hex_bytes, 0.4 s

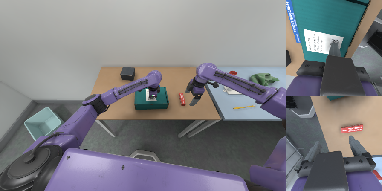R 307 519 356, 0 100 -7, 0 7 100, 94. L 61 579 398, 0 100 6, 4 6 -100, 0. Base. Camera 675, 0 81 58, 100 0 0

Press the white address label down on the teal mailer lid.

8008008008008008000007FF6D0745800800800FFF800800800
